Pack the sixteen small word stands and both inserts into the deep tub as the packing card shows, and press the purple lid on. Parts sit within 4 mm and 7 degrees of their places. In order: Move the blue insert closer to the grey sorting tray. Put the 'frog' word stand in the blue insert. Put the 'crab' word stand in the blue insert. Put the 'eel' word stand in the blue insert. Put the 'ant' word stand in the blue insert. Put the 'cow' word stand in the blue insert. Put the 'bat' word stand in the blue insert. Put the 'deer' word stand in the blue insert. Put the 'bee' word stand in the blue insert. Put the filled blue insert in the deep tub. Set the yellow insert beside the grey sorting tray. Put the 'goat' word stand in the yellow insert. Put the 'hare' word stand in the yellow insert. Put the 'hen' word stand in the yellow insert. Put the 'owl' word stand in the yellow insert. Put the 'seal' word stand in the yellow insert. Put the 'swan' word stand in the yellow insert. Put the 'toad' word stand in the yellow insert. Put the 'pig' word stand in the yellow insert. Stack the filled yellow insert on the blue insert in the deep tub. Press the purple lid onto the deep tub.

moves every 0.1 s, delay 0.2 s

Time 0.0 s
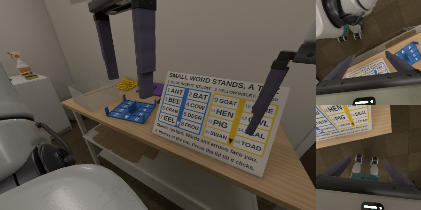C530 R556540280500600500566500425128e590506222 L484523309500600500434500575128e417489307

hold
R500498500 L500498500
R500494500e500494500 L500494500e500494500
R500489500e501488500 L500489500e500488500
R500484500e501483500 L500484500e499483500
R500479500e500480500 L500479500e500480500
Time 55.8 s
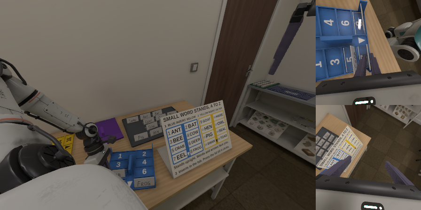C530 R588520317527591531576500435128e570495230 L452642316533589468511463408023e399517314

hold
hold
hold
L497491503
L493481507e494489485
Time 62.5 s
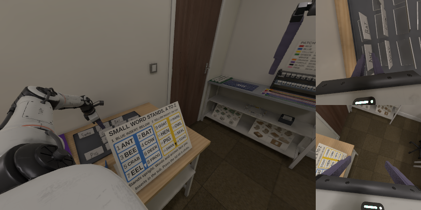C530 R588520317527591531576500435128e570495230 L399641416509594532563519425012e407544329

hold
hold
hold
L500489500
L500477500
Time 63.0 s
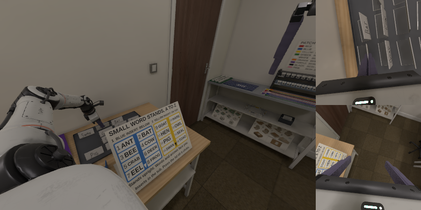C530 R588520317527591531576500435128e570495230 L399641416509594532563519425002e407544329

L499466498
L500463494499500499500
L500470479496502498500
L499481462493504497500
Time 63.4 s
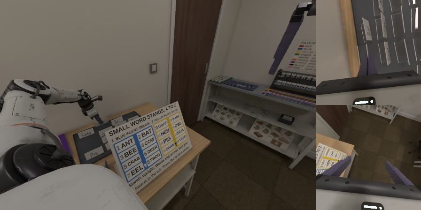C530 R588520317527591531576500435128e570495230 L399630415509594532563520425002e405538327

L498490452492505496500
L499497447491505496500e486479476
L499501445491505496500
L498502445491505495500
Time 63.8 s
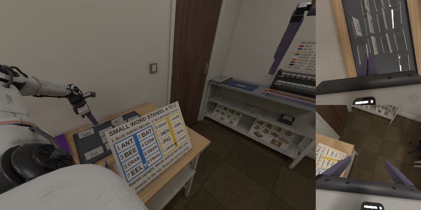C530 R588520317527591531576500435128e570495230 L398623398514596522559510420002e400525318

L498503445491506495500
L499503446491506495500
L498502446491506495500
L498501445491506495500
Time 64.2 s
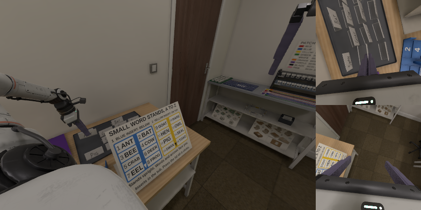C530 R588520317527591531576500435128e570495230 L398624371523597507552494415002e394517305

L499501445491505495500
L498502446491505495500
L498501446491505495500
L498501447492505494500
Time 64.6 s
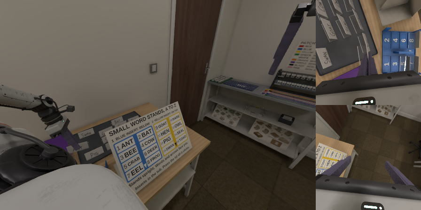C530 R588520317527591531576500435128e570495230 L397624350529596495545481412002e391513298

L498501448492505494500
L498501452492505495500
L499500464494504497500
L499500477496502498500
